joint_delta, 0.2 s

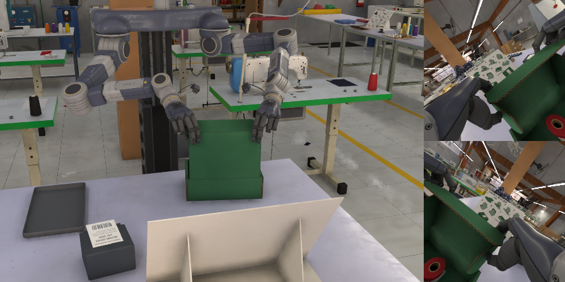R joints 34 66 -86 101 12 -66 74, 600 -62 207, 41 14 -90, 91 -1 42, 35, tips 13 23 124, 23 73 125, 6 72 124, -10 41 59, -22 41 53. L joints 44 93 -110 75 141 -13 -39, 660 137 207, 28 -34 -90, -77 49 -42, 32, tips 14 -24 123, 23 -72 125, 6 -70 124, -10 -41 58, -21 -40 53. Torso joints 702. Base. Camera 1885 -482 732, -87 33 -36, 35 94 0

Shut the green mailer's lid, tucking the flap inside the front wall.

R515495486511473524505499t501501500i500501500m500501500r500500500l500500500 L518461542501476482466498t500499500i499500500m500500499r500500501l500500501 T497 B500500500
